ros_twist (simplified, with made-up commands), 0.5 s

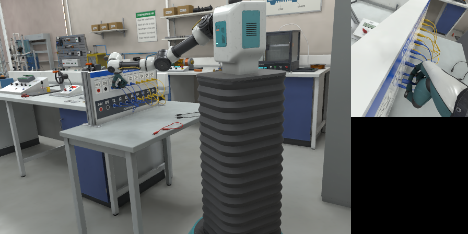R 395 -744 983, 37 -24 -90, -85 -47 -23, 1, tips 17 35 105, 20 56 107, 6 45 63, -10 44 56, -22 42 51. Base. Camera 812 1139 1256, -39 -89 -25, -91 41 -6

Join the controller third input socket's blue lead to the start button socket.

twist: {linear: {x: 0.004, y: -0.007, z: 0.000}, angular: {x: 0.00, y: 0.00, z: 0.00}}
gripper: {position: 0.000}
thumb: {thumb_x: 0.001, thumb_y: 0.007, thumb_z: -0.005}
index: {index_x: 0.001, index_y: -0.008, index_z: -0.005}
middle: {middle_x: 0.000, middle_y: 0.000, middle_z: 0.000}
ring: {ring_x: 0.000, ring_y: 0.000, ring_z: 0.000}
little: {little_x: 0.000, little_y: 0.000, little_z: 0.000}
cmd_vel: {linear: {x: 0.000, y: 0.000}, angular: {z: 0.000}}
